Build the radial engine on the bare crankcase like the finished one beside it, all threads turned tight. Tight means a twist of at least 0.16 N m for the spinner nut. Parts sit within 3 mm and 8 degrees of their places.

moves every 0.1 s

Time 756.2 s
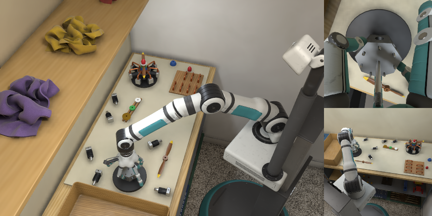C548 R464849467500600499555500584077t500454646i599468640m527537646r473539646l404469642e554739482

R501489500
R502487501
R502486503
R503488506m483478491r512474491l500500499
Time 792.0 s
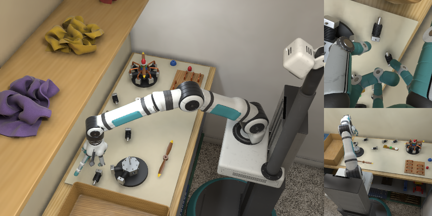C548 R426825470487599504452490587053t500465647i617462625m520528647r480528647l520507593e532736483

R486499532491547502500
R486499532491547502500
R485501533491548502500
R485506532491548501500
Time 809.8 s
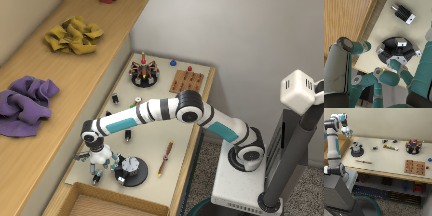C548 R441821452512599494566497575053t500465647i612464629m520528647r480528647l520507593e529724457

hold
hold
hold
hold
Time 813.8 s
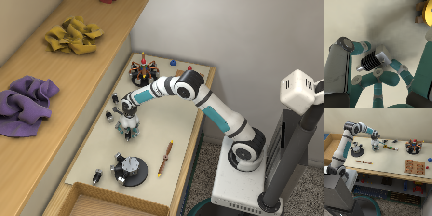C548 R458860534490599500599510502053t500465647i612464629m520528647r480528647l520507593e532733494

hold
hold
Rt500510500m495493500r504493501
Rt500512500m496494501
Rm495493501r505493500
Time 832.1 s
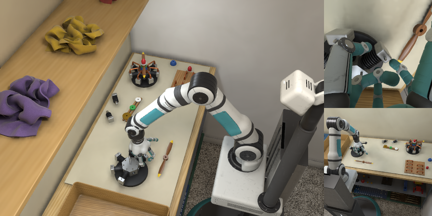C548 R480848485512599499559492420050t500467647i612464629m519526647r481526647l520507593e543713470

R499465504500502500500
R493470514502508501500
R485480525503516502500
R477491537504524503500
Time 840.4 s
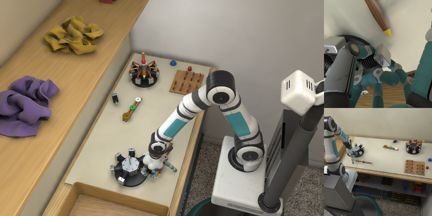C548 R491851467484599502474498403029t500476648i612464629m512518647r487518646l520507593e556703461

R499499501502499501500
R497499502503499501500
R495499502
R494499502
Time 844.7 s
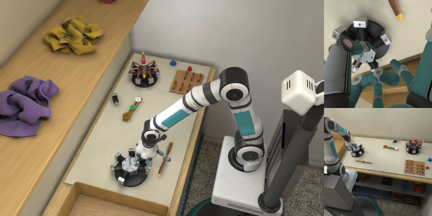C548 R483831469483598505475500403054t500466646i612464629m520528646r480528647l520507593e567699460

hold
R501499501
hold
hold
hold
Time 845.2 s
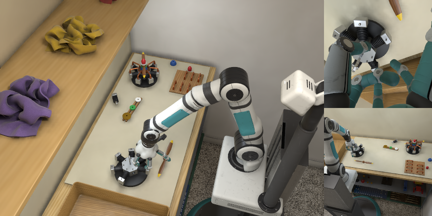C548 R483831469483598504475500403054t500466646i612464629m520528646r480528647l520507593e567699460

B500497500
B500491500
B500481500
B500470500
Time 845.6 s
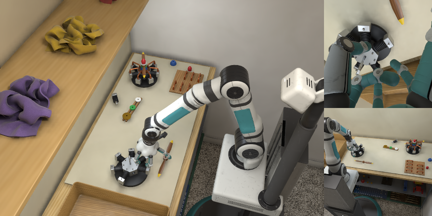C548 R484831474483598505475500403054t500466646i612464629m520528646r480528647l520507593e568699464

R502499503 B500461500
B500453500
B500446500
B500440500
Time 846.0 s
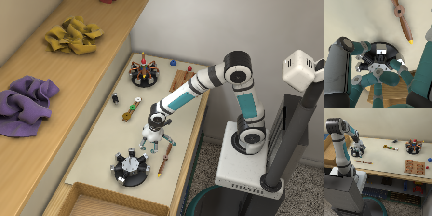C548 R490831495483598505475500403054t500466646i612464629m520528646r480528647l520507593e574699483

B500436500
B500434500
B500433500
B500433500
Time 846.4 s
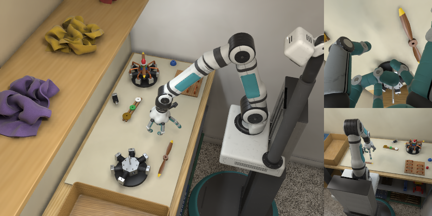C548 R498831523483598504475500403054t500466646i612464629m520528646r480528647l520507593e582699510

B500434500
B501437500
B501443500
B500450499
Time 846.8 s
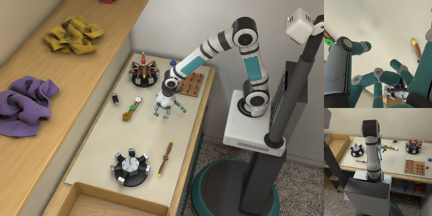C548 R505831549483598504475500403054t500466646i612464629m520528646r480528647l520507593e589699537

B499457499
B500465500
B500474500
B500485500
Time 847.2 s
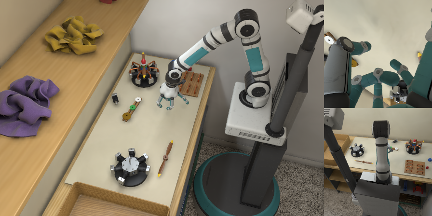C548 R509831563483598504475500403054t500466646i612464629m520528646r480528647l520507593e593699552

hold
hold
hold
hold
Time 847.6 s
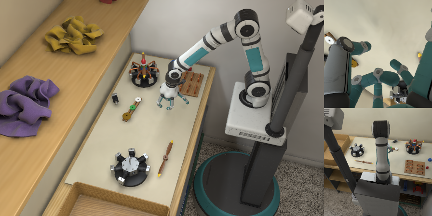C548 R509831562483598505475500403054t500466646i612464629m520528646r480528647l520507593e594699553

hold
hold
hold
hold
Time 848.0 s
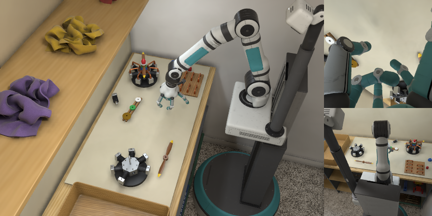C548 R509831562483598505475500403054t500466646i612464629m520528646r480528647l520507593e594699553

R495499504499503500500
R486499509499506500500
R471499516498511501500
R459500523497515501500
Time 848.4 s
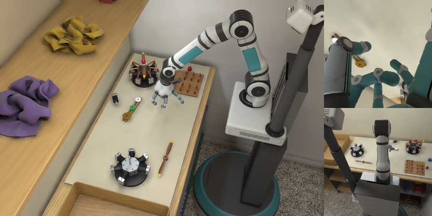C548 R502831566483598504466498406054t500466646i612464629m520528646r480528647l520507593e588701554

R451500528496519501500
R446499529495521501500
R445499530495522501500
R445499530496521501500
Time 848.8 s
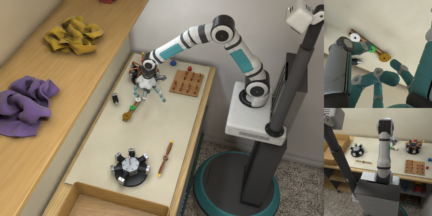C548 R476831579484599502436492423054t500466646i612464629m520528646r480528647l520507593e571711560

R445499530496521501500
R445500530496521502500
R448507528496520502500
R451514526496519501500
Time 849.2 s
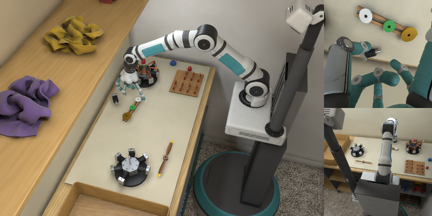C548 R452833591484599501416487447054t500466646i612464629m520528646r480528647l520507593e555727567

R457520523497517501500
R464525520498514501500
R469527517498512502500
R475524514498510502500
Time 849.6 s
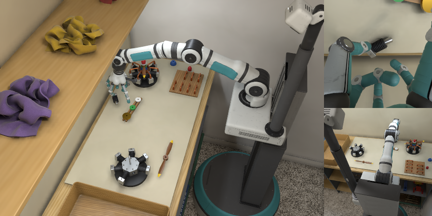C548 R436845599484599500407485466054t500466646i612464629m520528646r480528647l520507593e542752572

R481518511499507501500
R489510507500504501500
hold
hold
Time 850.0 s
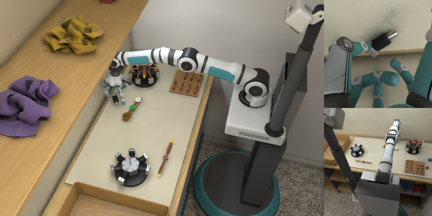C548 R432849601484599501405485471054t500466646i612464629m520528646r480528647l520507593e539765574

hold
hold
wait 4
Rt500496500m502503500r498503500
hold
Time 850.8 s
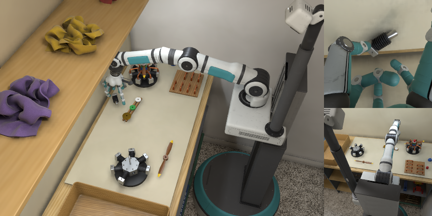C548 R432849601484599501405485471057t500464646i612464629m521529646r479529647l520507593e539765574

R502499500
hold
hold
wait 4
R502508500
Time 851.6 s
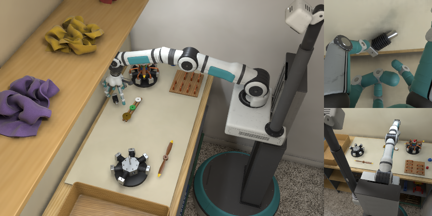C548 R432849601484599501405485471061t500462646i612464629m522531646r478531647l520507593e539765574

R502516500499500500500
R502519500
R502517501
R502513501
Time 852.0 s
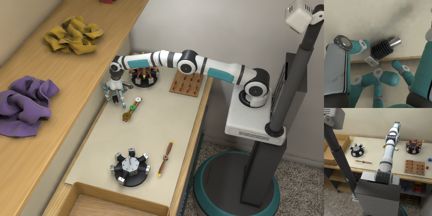C548 R432856601484599500405484471061t500462646i612464629m522531646r478531647l520507593e538769574

R502510500
R502506500
R502503500
hold
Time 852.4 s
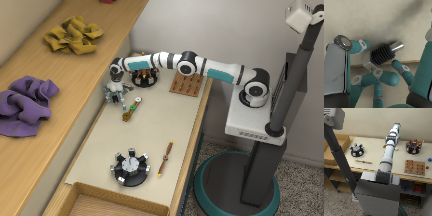C548 R432860601484599500405484471061t500462646i612464629m522531646r478531647l520507593e538771574

hold
R501499500
hold
hold
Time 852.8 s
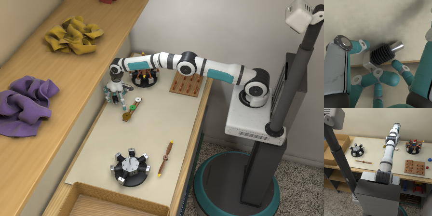C548 R432860601484599500405484471061t500462646i612464629m522531646r478531647l520507593e538772574

R502499501t500510500m495493501r505493501
Rt500514501m496494502r504494502
Rt500514500m496494501r504494501
Rm494492499r506492499
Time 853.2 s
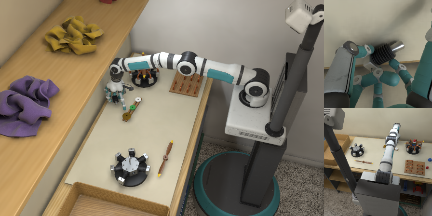C548 R432860601484599500405484471042t500475647i612464629m518525648r482525648l520507593e538772575

Rm494492498r506492498
Rt500504500
Rt500505499m496495499r505492498
Rt500507498m496493498r506490497
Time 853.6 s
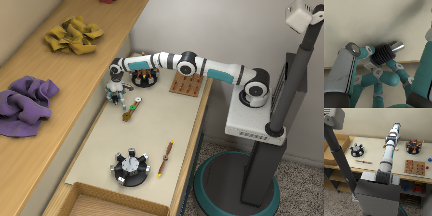C548 R432860601484599500405484471033t500476648i612464629m514521647r486521648l520507593e538772575

Rt500507497m495491498r506489496
Rt500508495m495489496r506488494
Rt500510494m496489495r506487493
Rt500512493m496489495r504488494
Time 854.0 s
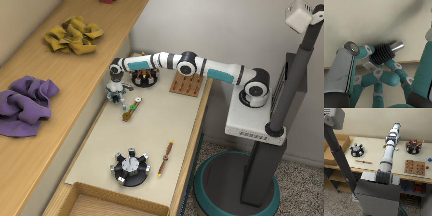C548 R432860601484599500405484471030t500475647i612464629m512518647r487518647l520507593e538772575

R502498500
R502493500
R502486498
R504477490500497500500
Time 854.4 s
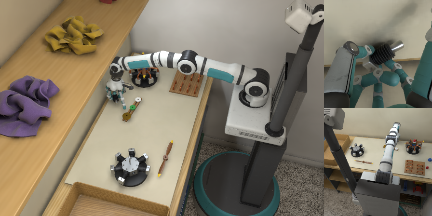C548 R432857600484599500406484471029t500475647i612464629m512518647r487518647l520507593e538769574

R506473480500494500500
R509479467500489500500
R511489455500485499500
R512495447500483498500
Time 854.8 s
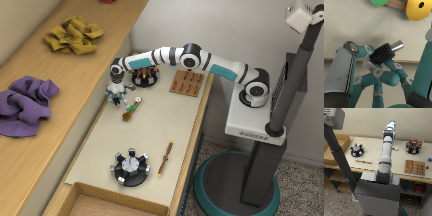C548 R436850584485599497412485454029t500475647i612464629m512518647r487518647l520507593e540755568

R513498444500483499500
R514499443500482500500
R514498444500482499500
R514498444499482499500
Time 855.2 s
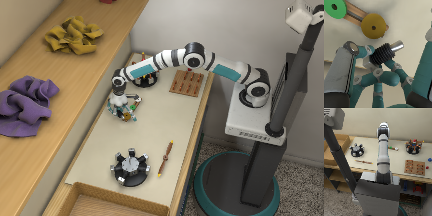C548 R442850559487599494428487432029t500475647i612464629m512518647r487518647l520507593e542745558

R513499444499482500500
R514499443499482500500
R514500444499482500500
R512507449499483500500
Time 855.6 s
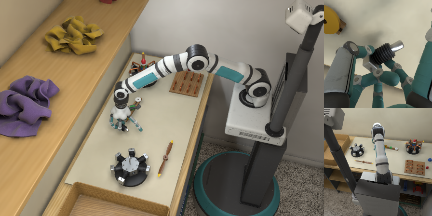C548 R447851534489599490448486415029t500475647i612464629m512518647r487518647l520507593e544740547

R511514456499485500500
R508516469499490500500
R505512481500494501500
R503507492500497500500
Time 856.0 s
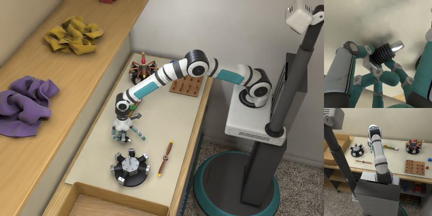C548 R450857523490599489460486409029t500475647i612464629m512518647r487518647l520507593e544743541

hold
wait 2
R502498501
hold
R501500501499500500500
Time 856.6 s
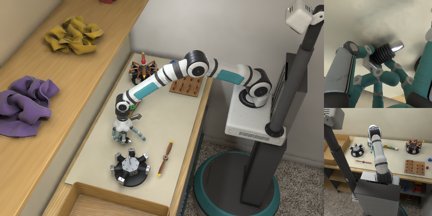C548 R450858522491599488461486409029t500475647i612464629m512518647r487518647l520507593e544743541

R501503501499499499500
R501505501499499498500
R501504500
R501502500
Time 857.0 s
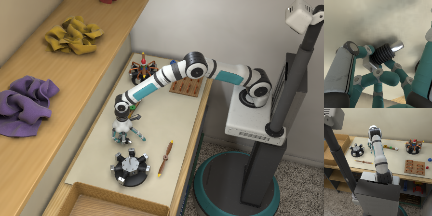C548 R450860522493599487461485409029t500475647i612464629m512518647r487518647l520507593e542746541

hold
hold
Rt500491500m504506499r496506499
Rt500488498
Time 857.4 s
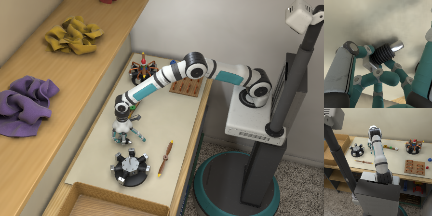C548 R450860522493599487461485409030t500475647i612464629m512518647r487518647l520507593e542746541

Rt500491496m504506499
R501499501t500491499m505507500r495507500
Rt500498501m505507501r495507501
Rt500501503m504505501r496505501
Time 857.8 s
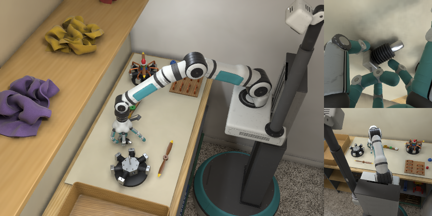C548 R450860522493599487461485409052t500462645i612464629m518526646r481526646l520507593e542746541

Rr498502501
hold
Rt500501500
Rt500501500
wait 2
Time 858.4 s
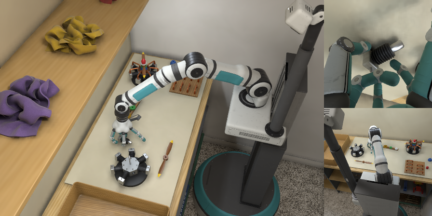C548 R450860522493599487461485409053t500465647i612464629m520528647r479528647l520507593e542746541

R501492501
R501483501500501500500
R502470500500506499500
R502462500500512498500
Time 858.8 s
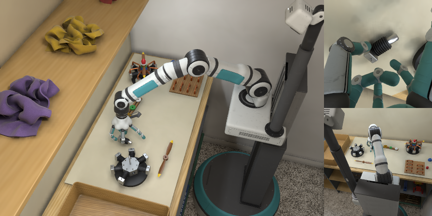C548 R450851522493599487456486412053t500465647i612464629m520528647r479528647l520507593e544742541

R501463501499522496500
R501471501499533494500
R501483501499540493500
R501493501500543493500
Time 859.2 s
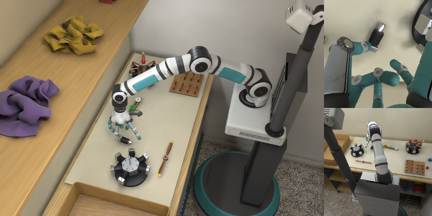C548 R450841522495599489422489438053t500465647i612464629m520528647r479528647l520507593e546738541

R501499501500545492500
R501499501500546493500
R501499501501545494500
R502499501502545494500
